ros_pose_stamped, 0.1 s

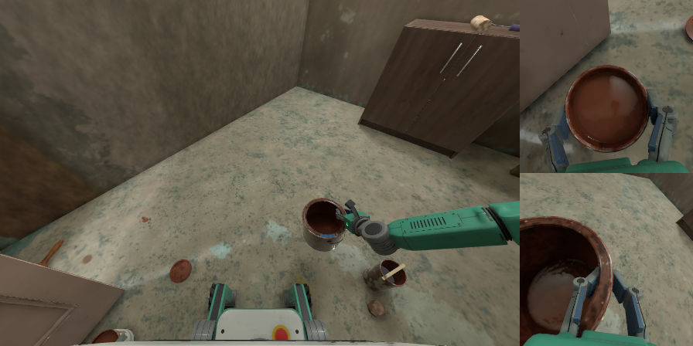R 488 -341 365, 77 7 -64, 21 -96 15, 9. L 60 576 101, 48 31 -82, 54 -84 -1, 104. Base. Head 0 48. Camera 120 0 1018, 67 0 -75, 0 -100 0
right_pose: {position: {x: 0.4876, y: -0.3410, z: 0.3654}, orientation: {x: 0.895, y: 0.130, z: 0.426, w: 0.023}}
right_gripper: {position: 0.0093}
left_pose: {position: {x: 0.0596, y: 0.5760, z: 0.1013}, orientation: {x: -0.916, y: -0.265, z: -0.288, w: 0.087}}
left_gripper: {position: 0.1044}
base: {forward: 0.0000, left: 0.0000, turn_left: 0.000}
head: {pan: 0.002, tilt: 0.839}

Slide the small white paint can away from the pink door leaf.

right_pose: {position: {x: 0.4863, y: -0.3406, z: 0.3695}, orientation: {x: 0.896, y: 0.125, z: 0.425, w: 0.012}}
right_gripper: {position: 0.0009}
left_pose: {position: {x: 0.0648, y: 0.5530, z: 0.1021}, orientation: {x: -0.928, y: -0.221, z: -0.291, w: 0.073}}
left_gripper: {position: 0.0958}
base: {forward: -0.0001, left: -0.0001, turn_left: 0.000}
